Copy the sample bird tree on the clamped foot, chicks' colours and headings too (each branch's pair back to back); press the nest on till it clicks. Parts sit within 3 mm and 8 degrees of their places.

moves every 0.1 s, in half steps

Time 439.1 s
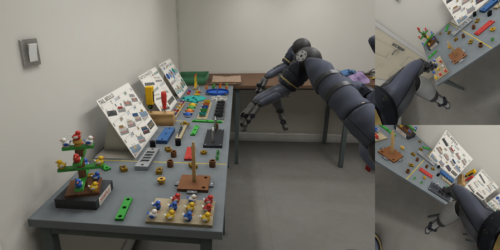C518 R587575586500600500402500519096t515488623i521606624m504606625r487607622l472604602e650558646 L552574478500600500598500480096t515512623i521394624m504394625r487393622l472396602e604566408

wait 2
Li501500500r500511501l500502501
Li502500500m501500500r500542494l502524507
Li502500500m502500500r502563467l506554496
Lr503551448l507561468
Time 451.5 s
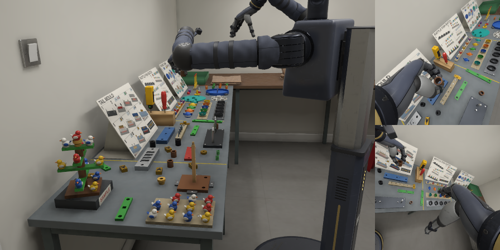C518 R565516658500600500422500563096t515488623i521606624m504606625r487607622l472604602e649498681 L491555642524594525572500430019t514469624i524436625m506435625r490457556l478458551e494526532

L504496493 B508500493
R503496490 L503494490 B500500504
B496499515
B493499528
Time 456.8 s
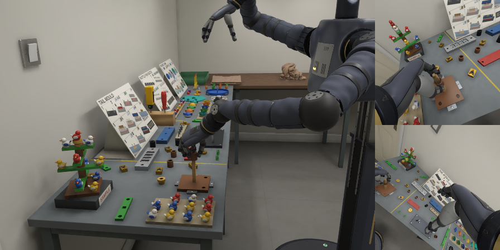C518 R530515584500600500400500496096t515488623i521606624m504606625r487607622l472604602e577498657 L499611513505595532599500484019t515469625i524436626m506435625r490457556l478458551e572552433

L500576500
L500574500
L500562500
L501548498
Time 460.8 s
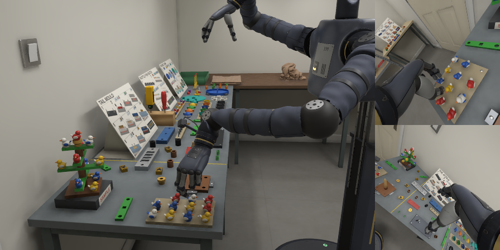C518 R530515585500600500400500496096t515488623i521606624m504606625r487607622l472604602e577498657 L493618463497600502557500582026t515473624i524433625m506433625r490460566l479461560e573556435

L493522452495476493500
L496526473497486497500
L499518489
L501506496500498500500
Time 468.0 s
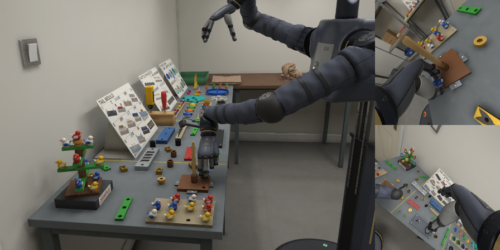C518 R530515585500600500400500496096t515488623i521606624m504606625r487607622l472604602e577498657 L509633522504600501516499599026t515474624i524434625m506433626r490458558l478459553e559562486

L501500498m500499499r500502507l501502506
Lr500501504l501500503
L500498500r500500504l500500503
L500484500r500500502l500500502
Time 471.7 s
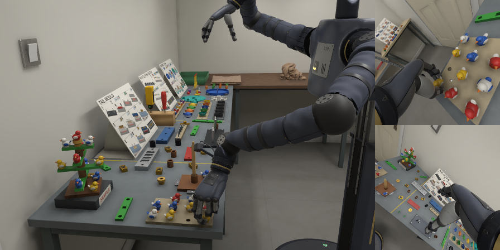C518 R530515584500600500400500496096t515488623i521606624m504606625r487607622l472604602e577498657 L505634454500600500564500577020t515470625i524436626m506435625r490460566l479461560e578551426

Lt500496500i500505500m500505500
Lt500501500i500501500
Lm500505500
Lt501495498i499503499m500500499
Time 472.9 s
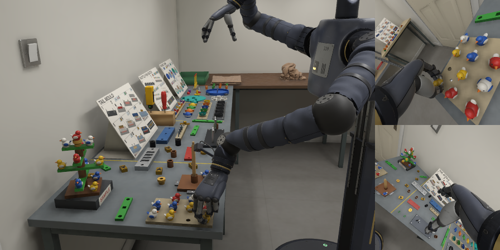C518 R530515584500600500400500496096t515488623i521606624m504606625r487607622l472604602e577498657 L505634454500600500564500577016t514469624i524438626m507438625r491460560l479461554e578551426

L500492500t502490497r500499497l500499498
L500480500l500499498
L499464502t502489497
L501448506m499504499r499499499l500499499e500472487
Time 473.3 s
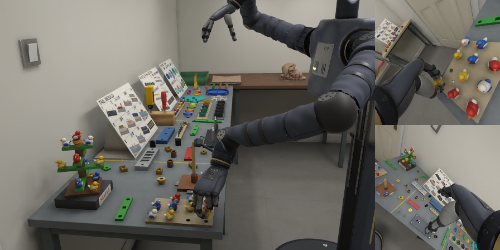C518 R530515584500600500400500496096t515488623i521606624m504606625r487607622l472604602e577498657 L505628454500600500564500577016t515469624i524438626m507438625r491459558l479460552e578549425

L500436521r499499499e494470492
L502432548e482474506
L501444577t501488497i499507498m500504498r500499499l500499499
L503468596
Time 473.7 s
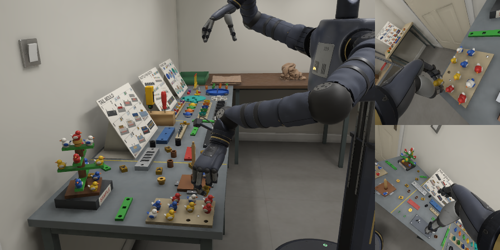C518 R530515584500600500400500496096t515488623i521606624m504606625r487607622l472604602e577498657 L505616463500600500564500577016t515469624i524438626m506438625r490459557l478459551e575544426

L502490606r500498499
L504500608e453516565
L502506606e456514568
L502514603e460522576
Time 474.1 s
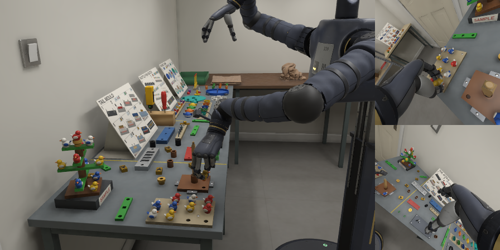C518 R530515584500600500400500496096t515488623i521606624m504606625r487607622l472604602e577498657 L506616489500600500564500577016t515469624i524438626m506438625r490457556l478458551e565548440

L504530595e470528574
L503550578
L503560549
L500552521502500501500
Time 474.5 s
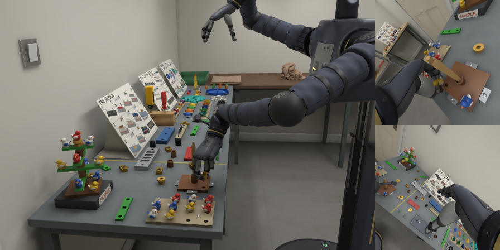C518 R530515585500600500400500496096t515488623i521606624m504606625r487607622l472604602e577498657 L507625503501600499563500577016t515469624i524438626m506438625r490457556l478458551e561555454

L500534503
hold
L501502498
hold
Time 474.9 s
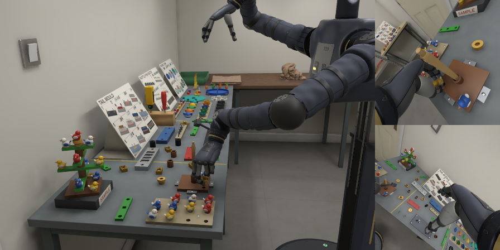C518 R530515584500600500400500496096t515488623i521606624m504606625r487607622l472604602e577498657 L507629503500600500563500577016t515468624i524438626m506438625r490457556l478458551e561557456

hold
L499506502
L499510504
L500510503
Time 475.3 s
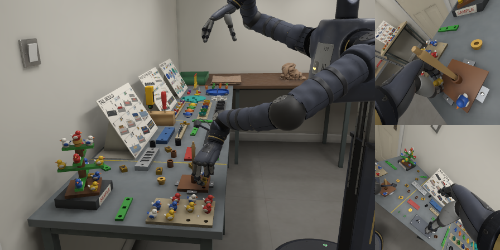C518 R530515584500600500400500496096t515488623i521606624m504606625r487607622l472604602e577498657 L506631504500600500563500577016t515468624i524438626m506438625r490457556l478458551e561558456

L500506500
L500504497
L501504496
L500506497
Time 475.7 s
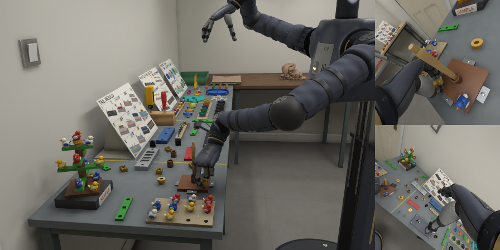C518 R530515585500600500400500496096t515488623i521606624m504606625r487607622l472604602e577498657 L506632503500600500563500577016t515469624i524438626m506438625r490457556l478458551e562558456

L500504500
L502502501
hold
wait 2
Rm500499500
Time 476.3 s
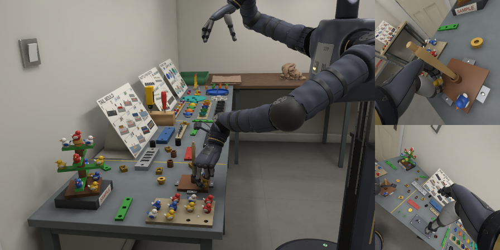C518 R530515584500600500400500496096t515488623i521606624m504606625r487607622l472604602e577498657 L506632503500600500563500577016t515469624i524438626m506438625r490457556l478458551e562559456

Ri498500500m500485500r500492501l500499501
Ri496500500m500453485r500462496l502480507
Ri495500500m501445465r502437471l505448498
Rm502458453r502447450l507438471
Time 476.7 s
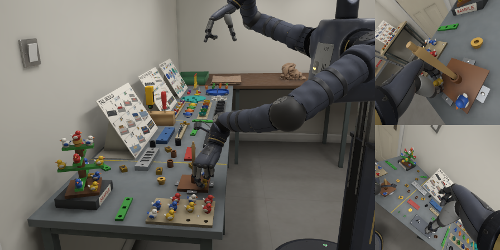C518 R530515585500600500400500496076t515488623i517605624m505553601r488553606l475565607e577498657 L506632503500600500563500577016t515468624i524438626m506438625r490457556l478458551e562559456

Ri498500500m502482464r502474451l505459452 Lt502489497i498508498m500504499
Rr501495473l502486462
Rl500500482
hold
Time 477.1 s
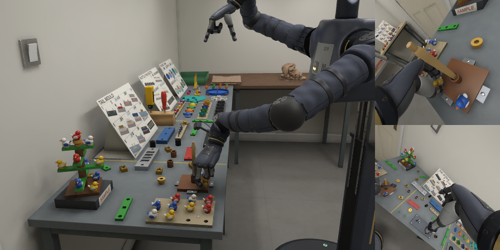C518 R530515584500600500400500496071t515488623i516605624m506543575r490540567l478538561e577498657 L506632503500600500563500577016t515469624i523438626m506438625r490457556l478458551e562559456

Rr500501499 L500502500
Rr500501499 L500506500
Lt501494499i500504499m500502500
Lt499500500i500500501m500499500
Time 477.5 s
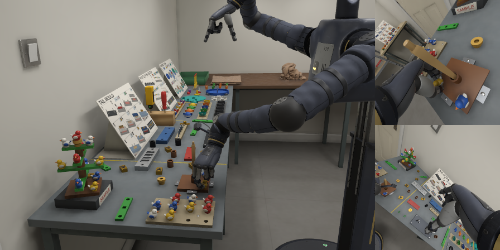C518 R530515585500600500400500496071t515488623i515605624m506543575r490540567l478538560e577498657 L506633503500600500563500577017t515469625i524438626m506438625r490457556l478458551e562559457

Lt500501500i500498500m500498500
Lt500502500i499497500m500497500
Lt500504500i499496499m500496500
Lt500505500i500495500m500496500r500501502l500501501
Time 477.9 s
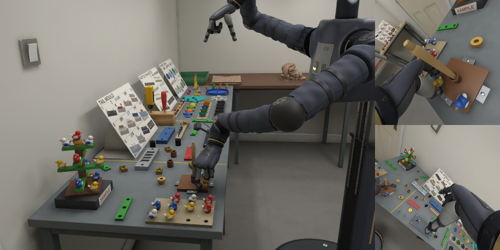C518 R530515585500600500400500496071t515488623i515605624m506543575r490540567l478538560e577498657 L506633503500600500563500577024t514472625i523434626m506434625r490457556l478458551e562559457

Lt500503500i500497500r500503504l501503503
Li501499500r500501505l501502505
Lr500501503
Li500500499r500500502l500500502
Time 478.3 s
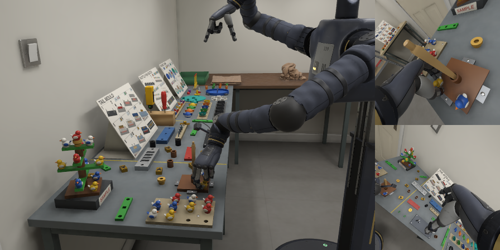C518 R530515585500600500400500496071t515488623i515605624m506543575r490540567l478538560e577498657 L506633503500600500563500577028t514475625i524432626m506432625r490459561l479461555e562559457

R501508508500502500500t500508501i500492501 L500492500r500500502l500500503
R499522523497508500500t500512501i500489501 L500476500r500500502e494484495
R498540543497516500500t500512501i500487501 L504458495500504500500r500500502l500500503e495474481
R497556563496522499500t500510497i499487491 L510446485500510500500r500500502e501468462
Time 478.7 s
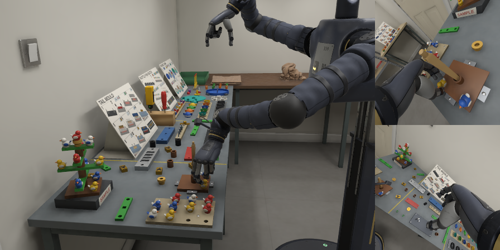C518 R529522591500600498400500504052t515500624i515592625m506543575r490540566l478538560e580501660 L507627502500600500565500576028t514475625i523432625m506432625r490459563l478461558e561556455

R497566576494528501500t500511492i500486486 L521436468500518500500r500500502
R497570578493530502500t501514483i501488483 L533428452498526499500r500500502l501500501
R498572577493532502500i501490490 L538424438500532500500
R500572578494534501500t500511490i500497496 L542424434501536498500r500501501
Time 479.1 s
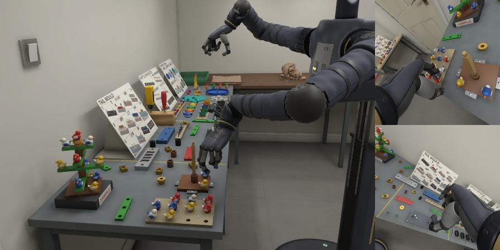C518 R529537608498600493404500527029t517515608i516575608m506543575r490540567l478538560e592512670 L514611492499600500579500561028t514475625i523432625m506432625r490459565l479461560e566547438

R499572580495536503500t499503497i500496500 L542426434501536498500e559440404
R496572580495536503500t500503499i500497500 L541430435498536499500e567438410
R497570578495536503500t500501499i500498499 L541432438498536499500
R497570576495536503500t501509498i501492497m500500498r500500497l501501498 L540430440501538498500
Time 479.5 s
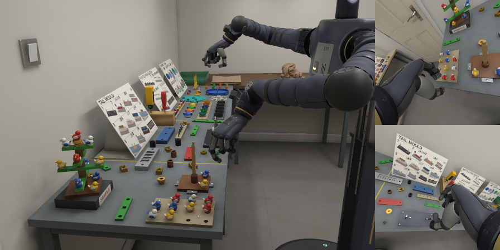C518 R528552625494599490414500552023t516520606i517572607m506543574r490540566l478539560e605519675 L523596478500600499593500537028t514475625i523432625m506432625r490460566l479461560e581535419

R498570574493536505500t500501500i500498500m500501500r500500499l501501499 L540430437501538498500
R498566574495538506500t501505499i501493499m500500498r500500498l500501498 L540432437501536498500
R498566574495538506500t500498501i499504502m500500501r500500501l500500501 L540430437500536500500
R497568573496536505500 L540430437500538500500
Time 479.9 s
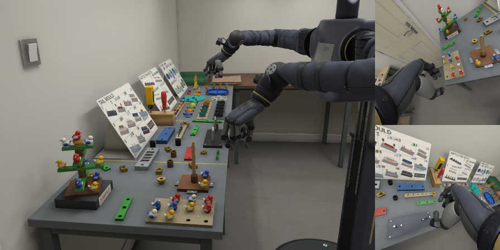C518 R527567640487598487432500573017t517524606i517569607m506543574r490540565l479539559e614522677 L531581464500600500599500510028t514475625i523432625m506432625r490460566l479461560e604526405

R497568573496536505500i499505501 L541428435501536498500
R498566571496536507500 L542428434501536498500
R499566572496536507500 L541428435500534500500
R499568572496536507500 L538432438500530500500
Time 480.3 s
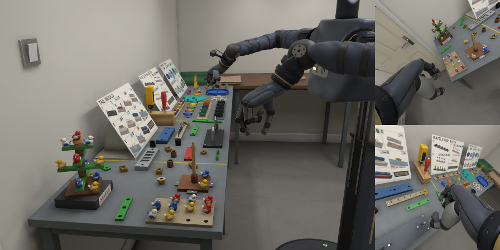C518 R526582656480597489453500588020t516522607i517572608m506543574r490540566l479539560e618523678 L540565451499600500599501485028t514475625i523432625m506432625r490460566l479461560e628522400

R498570574498538506500 L532442449500526500500
R495570574499538507500 L524458462498518499500
R495570574499536507500 L514476477500510497500
R497572576499536507500 L505492491
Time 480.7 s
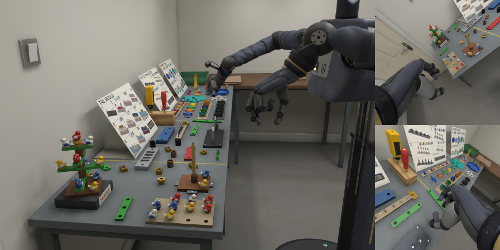C518 R525597672472596494479500598020t516522607i517572608m506543574r490540566l479539560e616525677 L545558444500600500596500474028t514475625i523432625m506432625r490460566l479461560e639522401

R497572576499536507500 L500498497
R497572576499536507500
R497572576501534508500e461512494
R497574576502532507500
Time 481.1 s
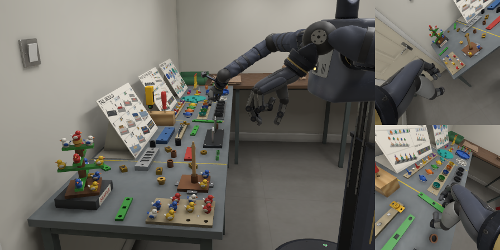C518 R524613689466594501505500600020t516522607i517572608m506543574r490540566l479539560e609528676 L545557444500600500597500474028t514475625i523432625m506432625r490460566l479461560e639522401

R495572571502530507500
R499576564501528506500
R499566548502522504500
R500552528502514501500
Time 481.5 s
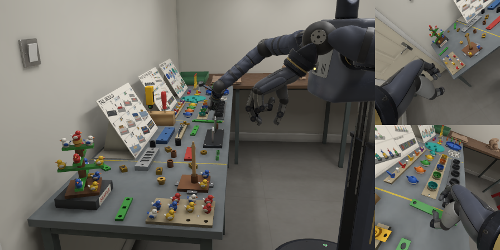C518 R523628702464593508523500597020t516522607i517572608m506543574r490540566l479539560e599534673 L545557444500600500597500474028t514475625i523432625m506432625r490460566l479461560e638522401

R500532513502506501500
hold
R501502498
hold
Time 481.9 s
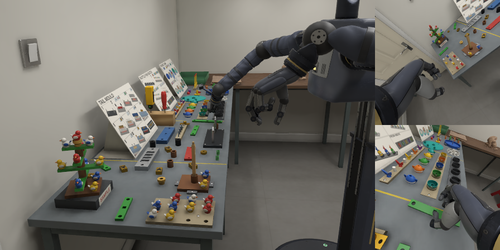C518 R523630703463593509524500597020t516522607i517572608m506543574r490540566l479539560e597536671 L545557444500600500597500474028t514475625i523432625m506432625r490460566l479461560e638522401

hold
R498522496500502500500
R498544493
R499548494 L500500500
